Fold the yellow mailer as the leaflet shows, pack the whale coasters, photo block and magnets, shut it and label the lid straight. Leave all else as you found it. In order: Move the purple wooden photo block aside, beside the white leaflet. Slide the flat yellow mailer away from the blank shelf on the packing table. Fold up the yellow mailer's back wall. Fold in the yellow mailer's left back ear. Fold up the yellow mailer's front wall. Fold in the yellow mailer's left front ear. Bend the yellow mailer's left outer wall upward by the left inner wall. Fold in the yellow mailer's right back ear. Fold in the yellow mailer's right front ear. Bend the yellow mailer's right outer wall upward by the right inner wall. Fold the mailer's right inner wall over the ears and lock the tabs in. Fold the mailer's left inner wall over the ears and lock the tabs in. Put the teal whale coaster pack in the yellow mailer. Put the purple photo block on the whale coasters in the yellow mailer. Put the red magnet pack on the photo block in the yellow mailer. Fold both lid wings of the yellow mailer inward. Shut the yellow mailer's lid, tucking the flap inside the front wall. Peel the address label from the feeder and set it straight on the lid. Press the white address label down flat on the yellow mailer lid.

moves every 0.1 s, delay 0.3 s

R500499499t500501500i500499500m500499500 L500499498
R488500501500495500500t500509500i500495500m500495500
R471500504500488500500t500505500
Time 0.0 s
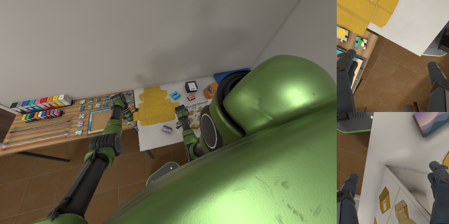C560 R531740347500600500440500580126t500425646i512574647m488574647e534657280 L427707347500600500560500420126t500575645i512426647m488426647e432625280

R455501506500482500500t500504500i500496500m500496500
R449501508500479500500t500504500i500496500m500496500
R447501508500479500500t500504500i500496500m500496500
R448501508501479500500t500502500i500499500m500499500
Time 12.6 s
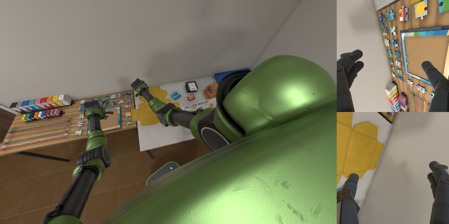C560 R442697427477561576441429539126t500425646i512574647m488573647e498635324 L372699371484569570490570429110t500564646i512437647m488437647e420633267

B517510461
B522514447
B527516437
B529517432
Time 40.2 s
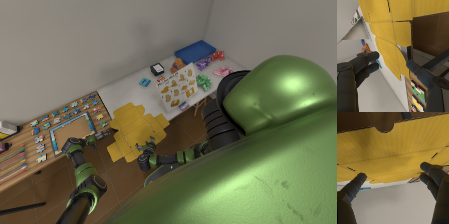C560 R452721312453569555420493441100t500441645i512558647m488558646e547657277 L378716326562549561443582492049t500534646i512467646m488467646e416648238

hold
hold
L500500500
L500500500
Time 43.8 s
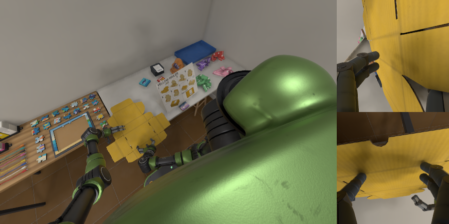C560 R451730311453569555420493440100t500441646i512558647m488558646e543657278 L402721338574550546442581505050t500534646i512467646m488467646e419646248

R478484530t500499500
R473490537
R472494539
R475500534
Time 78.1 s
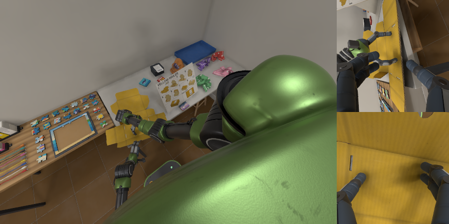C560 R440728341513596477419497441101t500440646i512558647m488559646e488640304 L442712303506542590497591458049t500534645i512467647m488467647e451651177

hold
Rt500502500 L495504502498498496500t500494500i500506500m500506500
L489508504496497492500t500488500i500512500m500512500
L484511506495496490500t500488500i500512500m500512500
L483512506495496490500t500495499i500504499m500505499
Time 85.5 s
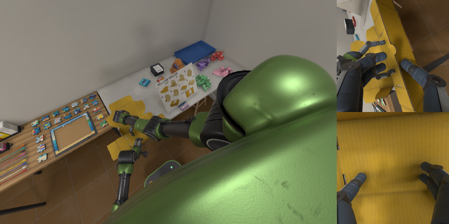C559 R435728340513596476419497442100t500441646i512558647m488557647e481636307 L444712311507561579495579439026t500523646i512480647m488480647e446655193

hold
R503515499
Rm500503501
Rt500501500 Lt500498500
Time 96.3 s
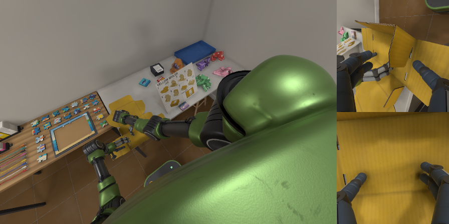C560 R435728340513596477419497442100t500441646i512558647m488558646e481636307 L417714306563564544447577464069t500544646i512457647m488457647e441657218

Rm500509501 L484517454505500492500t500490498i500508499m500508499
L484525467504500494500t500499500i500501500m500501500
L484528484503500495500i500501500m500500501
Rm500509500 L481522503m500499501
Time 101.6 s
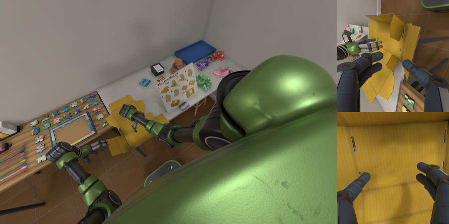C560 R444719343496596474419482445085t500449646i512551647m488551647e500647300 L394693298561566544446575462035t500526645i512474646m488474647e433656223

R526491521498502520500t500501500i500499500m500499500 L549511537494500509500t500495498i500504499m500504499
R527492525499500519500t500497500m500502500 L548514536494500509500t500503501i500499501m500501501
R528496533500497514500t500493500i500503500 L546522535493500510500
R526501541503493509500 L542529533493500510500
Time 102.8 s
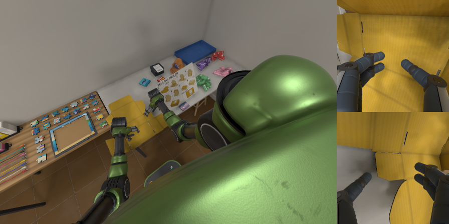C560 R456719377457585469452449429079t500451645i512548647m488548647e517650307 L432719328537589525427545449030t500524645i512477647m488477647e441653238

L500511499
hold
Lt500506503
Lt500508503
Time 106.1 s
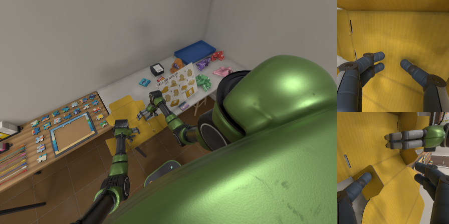C560 R447707357434559454452419465080t500451645i512548647m488548647e519653303 L431726330536590526427545449028t500523645i512477647m488477647e440652241

hold
R499500500 Lt500527503
hold
hold
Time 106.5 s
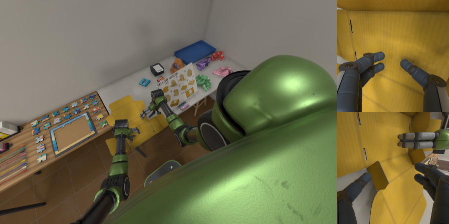C560 R452708361438565457452425456080t500451645i512548647m488548647e520653303 L431726330536589526427545449028t500523645i512477647m488477647e440652241

Lt500528503
R498500500
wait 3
R516504504502499500500 Lt500529503
R533508506503498499500 Lt500529502
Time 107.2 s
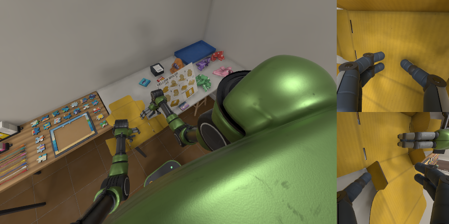C560 R452708361438565457452425456080t500451645i512548647m488548647e520653303 L431726330536589526427545449029t500523645i512477647m488477647e440652241

R546511495501500498500
R548511479498503497500
R547512466496505496500
R545511460495505496500 Lt500529503
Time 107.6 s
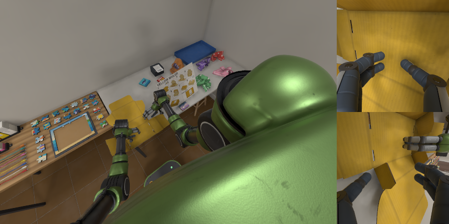C560 R459710362439567457452426453080t500451645i512548647m488548647e522653302 L431726330536589526427545449029t500523645i512477647m488477647e440652241

R541509456496504497500
R537507453
R529506452
R519506453
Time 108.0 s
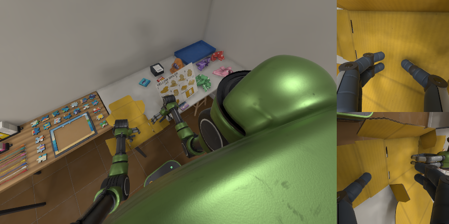C560 R476714351439567458446426460080t500451645i512548647m488548647e529657289 L431726330536589526427545449030t500524645i512477647m488477647e439652241

R498507461
R480507474
R471502498 Lt500528503
R472495518499500500500
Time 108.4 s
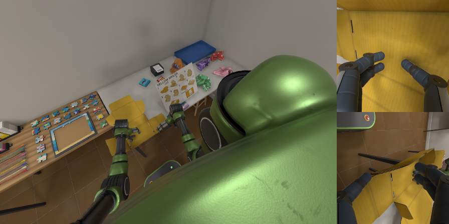C560 R486716334439567458445426461080t500451645i512548647m488548647e536657271 L431726330536589526427545449030t500524645i512477647m488477647e439652242

R471490528
R468489526499500501500t500501501 Lt500527503
R463490517497500503500
R460490507496500506500
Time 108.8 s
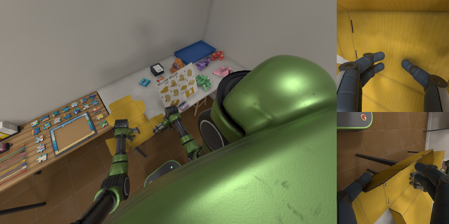C560 R477716334439567458445426462080t500450645i512548647m488548647e537657271 L431725330536589526427545449030t500524645i512477647m488477647e439652242

R460493495494500509500
R464496483494500510500
R472501472495500508500t500502500 Lt500527503
R480504465496500505500
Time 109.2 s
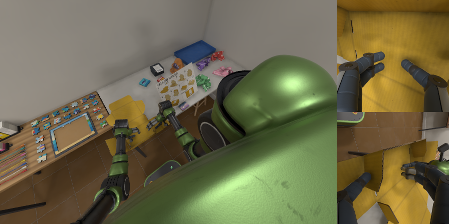C560 R464712338436563455449422464081t500450646i512548647m488548647e532657281 L431726330536589526427545449030t500524645i512477647m488477647e439652241

R489506465
R496507470
R499505481
hold
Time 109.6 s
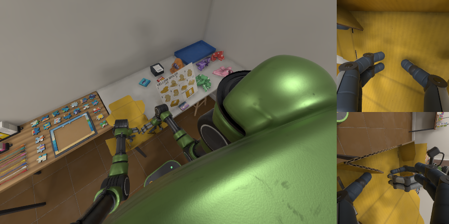C560 R455712329431554451456416469080t500451646i512548647m488548647e532657280 L431726330536589526427545449030t500524645i512477647m488477647e440652241

Lt500526503
hold
hold
hold
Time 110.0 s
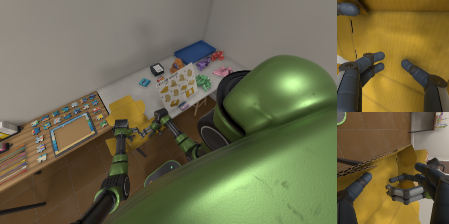C560 R455713323431553451456416469079t500452646i512548647m488548647e535657276 L431726330536589526427545449030t500524645i512477647m488477647e439652242

R499500503t500499500
R500497517
R503493534501500499500
R513493544503500496500
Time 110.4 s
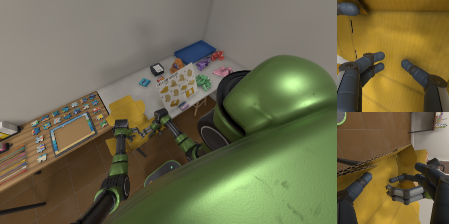C560 R455713322431553451456415469079t500452646i512548647m488548647e536657275 L431726330536589526427545449030t500524645i512477647m488477647e440652242

R524497542505500493500
R537503530506500491500
R544508515506500492500 Lt500526503
R542507492503500495500
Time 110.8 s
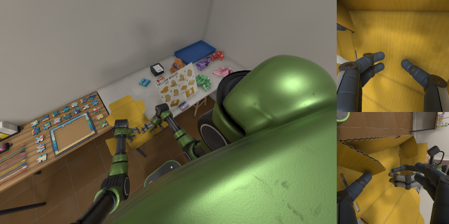C560 R458712334432556452454417468079t500451646i512548647m488548647e532657281 L431726330536589526427545449030t500524645i512477647m488477647e440652242

R535502472500500499500
R524495457499500501500
R513491451498500502500
R492489454498500502500
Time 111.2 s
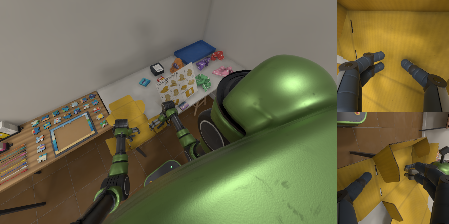C560 R473714337437564456448423463079t500451646i512548647m488548647e533657279 L431726330536589526427545449030t500524645i512477647m488477647e440652241

R474491463498500503500
R466493478498500503500
R468495492
R475496505
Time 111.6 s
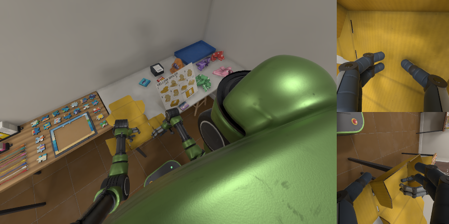C560 R475710321435561455450421465079t500451646i512548647m488548647e540656265 L431726330536589526427545449030t500524645i512477647m488477647e439652242

R481497512
R484498516 Lt500525504
R485498516
R490499511
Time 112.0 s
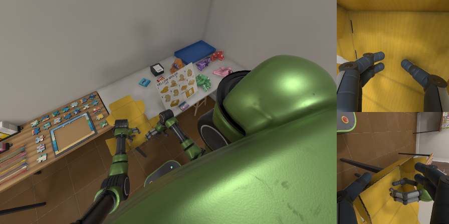C560 R465708318434559454451419466079t500451646i512548647m488548647e542656266 L431726330536589526427545449030t500524645i512477647m488477647e440652242

R496500505 Lt500525503
R508502500499500501500 Lt500526503
R518503498499500502500
R525504496498500502500
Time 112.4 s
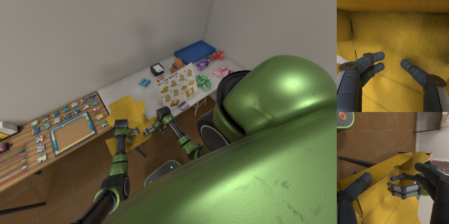C560 R461708323434559454451419466080t500451646i512548647m488548647e538657272 L431726330536589526427545449029t500523646i512477647m488477647e440652242

R525504496499500502500
R517503497499500501500
Lt500527503
Lt500527502
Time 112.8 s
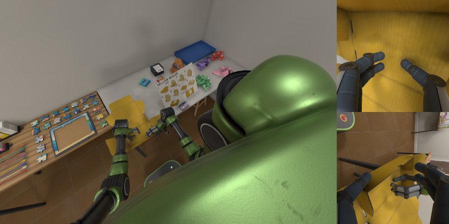C560 R468709322433557453453418468080t500451646i512548647m488548647e539657269 L431726330536589526427545449029t500523646i512477647m488477647e440652242

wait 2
Lt500527502
R502501502t500504500i500496500m500496500
R516505511500500501500t500512500i500488500m500488500
R532511521499500501500m500488500 Lt500527503
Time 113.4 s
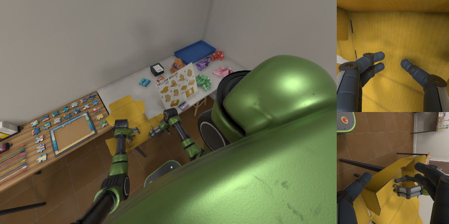C560 R471709321432556453454417468080t500451646i512548647m488548647e540657266 L431726330536589526427545449029t500523645i512477647m488477647e440652242

R542514528499500502500t500511500i500489500m500489500
R545516531498500502500t500506499i500495499m500495499
R542518533498500502500t500503500i500497500m500497500 Lt500528503
R537522536498500502500t500507499i500495500m500495500
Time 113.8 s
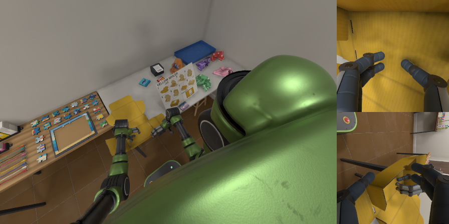C560 R476711325432555452455417468063t500460646i512539647m488539647e539657267 L431726330536589526427545449029t500524645i512477647m488477647e440652242

R528528533498499503500t500513498i500490499m500490499
R519532528497500503500t500499500i500499500m500499500
R507528524498500502500t500496501i500502500
R498519523499500501500t500493501
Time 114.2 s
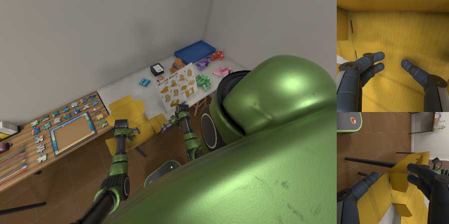C560 R492717336430552451458414471050t500466645i512534647m488534646e534657275 L431726330536589526427545449030t500524645i512477647m488477647e439652242

R489509524
R485500524500500500500
R487485518
R490471510
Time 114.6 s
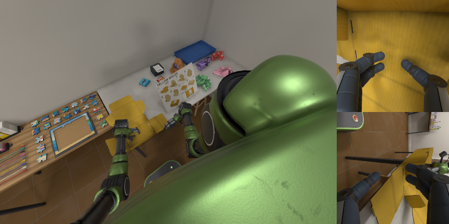C560 R496727346428547449461412473047t500467645i512532646m488532646e533657288 L431726330536589526427545449030t500524645i512477647m488477647e439652241

R492461501
R490458495
R486459492
R482461491
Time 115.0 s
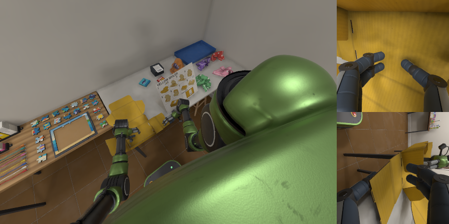C560 R492723352428547449461412473049t500466645i512532646m488532646e533656294 L431726330536590526427545449030t500524645i512477647m488477647e440652241

R477463491
R472466489t500502500
R468470488
R465475487 Lt500527503
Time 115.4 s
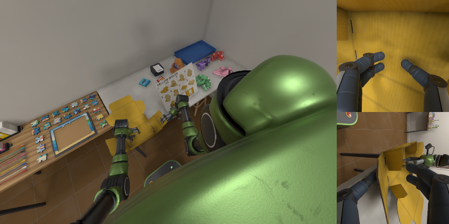C560 R488708351428548450461412473050t500465645i512532646m488532646e532657289 L431726330536589526427545449030t500524645i512477647m488477647e439652242

R464481487t500502500
R464486487
R466490488
R469493489
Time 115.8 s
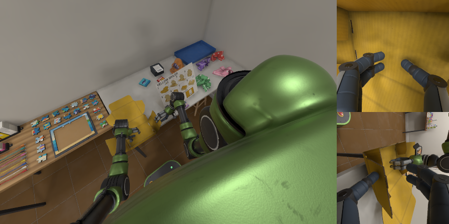C560 R478697346428548449461412473050t500465646i512532646m488532646e532657286 L431726330536589526427545449030t500524645i512477647m488477647e439652241

R478496493
R490499498
R507504509
R520508518
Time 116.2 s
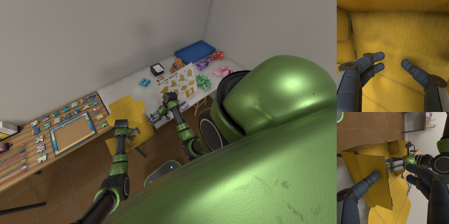C560 R466692342428547449461412473049t500466646i512532646m488532646e531657286 L431726330536589526427545449030t500524645i512477647m488477647e440652242

R529511525
R531513526
R531518527
R530524527
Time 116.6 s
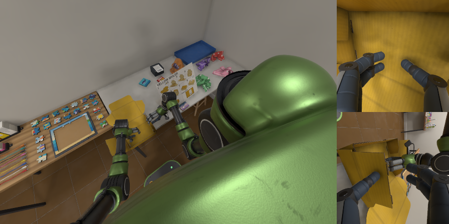C560 R466693344428547449461412473048t500467645i512532646m488532646e530657287 L431726330536589526427545449030t500524645i512477647m488477647e440652242

R530527528t500499500
R528527527
R519518519
R509509509
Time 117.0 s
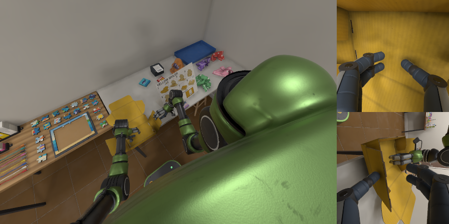C560 R478699354428546449462411473048t500467645i512532646m488532646e530656293 L431726330536589526427545449030t500524645i512477647m488477647e439652241

hold
hold
hold
hold
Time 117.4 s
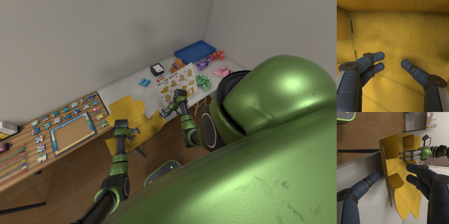C560 R486706361428546449462411474049t500466645i512532646m488532646e531655300 L431726330536590526427545449030t500524645i512477647m488477647e439652241

Lt500526503
R506503502502500498500 L499504497t500535501i500492500m500492500
R520508507504500494500 L499491497t500537500
R533513512505500492500 L497477496t500538500
R538516516505500493500 L495467494t500529498
